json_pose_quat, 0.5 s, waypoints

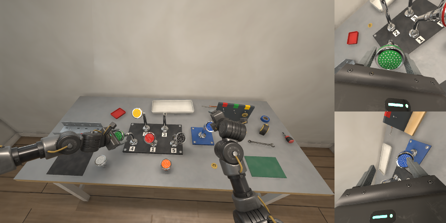R 622 -221 305, 80 0 -60, -52 -49 -70, 87. L 577 292 188, 66 -26 -71, -66 -65 -38, 74. Base. Head 3 45. Camera 131 4 836, 71 3 -70, 5 -100 0
{"right": {"position": [0.622, -0.221, 0.305], "rotation": [0.226, -0.772, 0.450, -0.388], "gripper": 0.087}, "left": {"position": [0.577, 0.292, 0.188], "rotation": [0.038, -0.823, 0.420, -0.381], "gripper": 0.074}, "base": [0.000, 0.000, 0.000], "head": [0.048, 0.778]}

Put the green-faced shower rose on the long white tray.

{"right": {"position": [0.623, -0.221, 0.305]}, "left": {"position": [0.578, 0.291, 0.188], "rotation": [0.241, -0.459, 0.802, -0.296]}}
